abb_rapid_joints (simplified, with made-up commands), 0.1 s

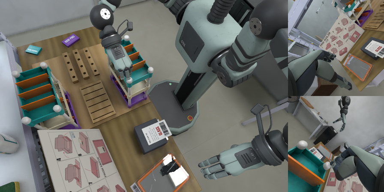R joints 125 18 74 83 23 -46 -76, 463 93 1089, -7 25 -97, -5 97 26, 0, tips 18 36 68, 15 37 103, 5 37 62, -8 34 56. L joints 160 -3 -86 109 -76 -30 -19, 341 447 1118, 0 0 -100, -100 0 0, 81, tips 13 10 103, 18 -89 104, 3 -89 105, -11 -90 102. Torso joints 650. Base. Camera 575 385 1576, -24 -37 -90, -91 41 8
T_ROB_R: MoveAbsJ [124.6,17.7,74.0,82.7,23.2,-46.3,-75.6], v10, fine, tool0;
T_ROB_R: g_MoveTo 0.0;
T_ROB_R: Set_thumb [18.1,36.3,67.9];
T_ROB_R: Set_index [15.1,36.9,103.4];
T_ROB_R: Set_middle [4.9,37.0,62.3];
T_ROB_R: Set_ring [-8.0,33.7,55.6];
T_ROB_L: MoveAbsJ [160.2,-2.9,-86.0,108.9,-76.2,-30.4,-18.5], v10, fine, tool0;
T_ROB_L: g_MoveTo 80.6;
T_ROB_L: Set_thumb [12.6,10.3,103.3];
T_ROB_L: Set_index [17.7,-89.0,104.3];
T_ROB_L: Set_middle [3.3,-89.5,105.3];
T_ROB_L: Set_ring [-10.6,-90.1,102.1];
Set_torso [650.4];
Set_base [0.0,0.0,0.0];

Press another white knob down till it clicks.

T_ROB_R: MoveAbsJ [123.7,18.2,73.5,84.1,22.7,-45.0,-76.0], v60, fine, tool0;
T_ROB_R: Set_thumb [18.4,37.2,68.0];
T_ROB_R: Set_index [15.0,37.9,103.5];
T_ROB_R: Set_middle [4.8,37.0,62.2];
T_ROB_R: Set_ring [-8.0,33.7,55.5];
